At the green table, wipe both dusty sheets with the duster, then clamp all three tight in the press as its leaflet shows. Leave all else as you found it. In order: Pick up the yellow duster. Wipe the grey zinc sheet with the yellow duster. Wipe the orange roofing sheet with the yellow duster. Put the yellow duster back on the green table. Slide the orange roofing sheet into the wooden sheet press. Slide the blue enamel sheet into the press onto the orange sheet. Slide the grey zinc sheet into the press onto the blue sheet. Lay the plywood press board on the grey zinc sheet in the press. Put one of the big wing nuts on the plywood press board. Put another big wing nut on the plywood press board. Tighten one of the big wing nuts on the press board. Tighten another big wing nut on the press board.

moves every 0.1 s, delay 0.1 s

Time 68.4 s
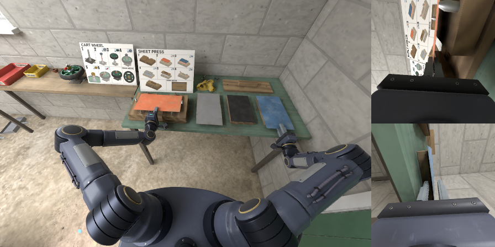C553 R651673375507500600500400500022e629602287 L457662400507508599500600492003e395613313

R500499503
hold
R499499500
hold
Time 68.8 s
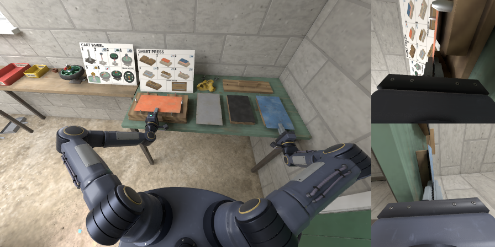C553 R651673377507500600500400500003e629602288 L457663400507508599500600492003e395615313

hold
hold
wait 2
R500483499 L499498499501500499521
R497468499e495473499
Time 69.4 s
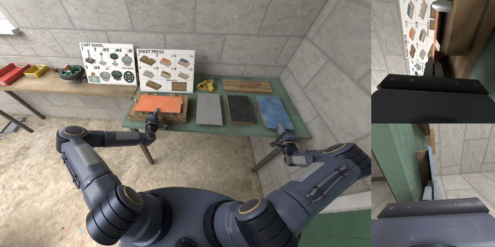C553 R651673377508501600500400501003e629602288 L457663400507508599500600492003e395615313

R481461498501495500500 L499499498
R463468497501490500500
R452476497502488500500
R447483497502488500500 L499499497
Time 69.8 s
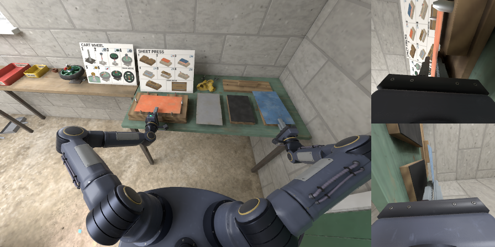C553 R641659376499501600500400501003e626589287 L457663400507507600500600493023e395615313

R445488497501489500500 L499499488
R444489497501489500500 L498499478
R444491497501489500500 L497499472
R443491497502489500500 L498498470500501500500
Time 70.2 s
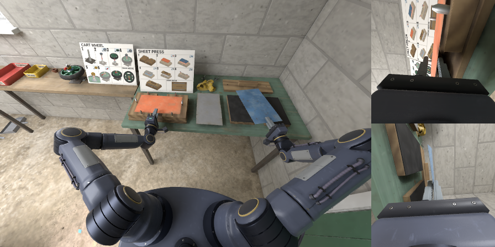C553 R619655375483501598500400501003e623582287 L457663394507507600500600493024e393615311

R444492497502489500500 L504495467501507500503
R444493497501488500500 L511492466502513500500
R443492498501488500500 L518487466502517499500
R444493498501488500500 L525483468502517499500
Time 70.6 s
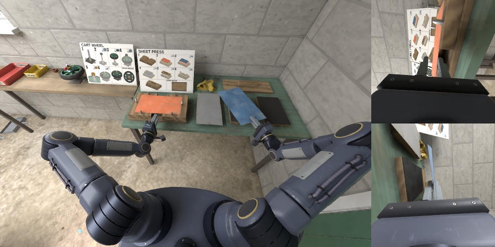C553 R595652374467501594499400501003e619579290 L460661381519506598499600494024e389613306

R444493497501488501500 L530481470502518499500
R444494497501487501500 L532479472503518500500
R443493497501487501500e486498516 L533478474503518500500
R444493497501487500500 L533478477502517499500
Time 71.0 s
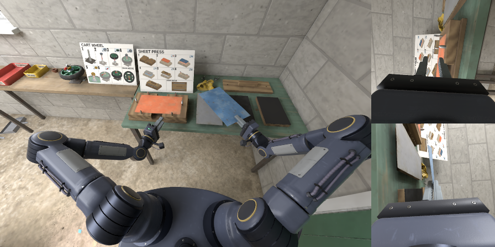C553 R572650373451500587500400500003e615577295 L472653369543503590499600497027e386606301

R444493496501487500500 L530480480502517499500
R444493496501486500500 L525483483502516499500
R444492497501486501500 L515489489501511500500
R445492497501486501500 L506495496501505500500
